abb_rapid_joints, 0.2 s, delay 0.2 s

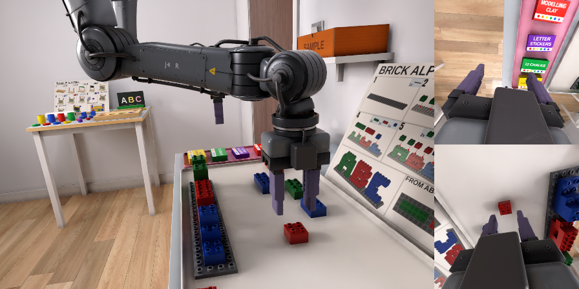R joints 8 1 21 78 25 -86 38, 436 -412 831, 0 1 -100, -99 -11 0, 44. L joints -15 6 -21 110 3 -94 19, 320 140 881, 0 0 -100, 0 -100 0, 94. Torso joints 586. Base. Camera 323 -821 1062, -2 96 -28, 100 0 -7
T_ROB_R: MoveAbsJ [8.4,0.7,20.7,77.6,25.0,-85.7,38.1], vmax, fine, tool0;
T_ROB_R: g_MoveTo 44.3;
T_ROB_L: MoveAbsJ [-14.9,6.1,-21.0,110.1,3.0,-94.0,18.9], vmax, fine, tool0;
T_ROB_L: g_MoveTo 94.0;
Set_torso [586.4];
Set_base [0.0,0.0,0.0];

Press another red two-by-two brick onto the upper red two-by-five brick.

T_ROB_R: MoveAbsJ [10.1,0.1,22.7,72.5,23.8,-81.1,37.7], vmax, fine, tool0;
T_ROB_L: MoveAbsJ [-14.8,6.1,-21.0,110.1,3.0,-94.1,18.8], vmax, fine, tool0;
Set_base [0.0,0.2,0.0];
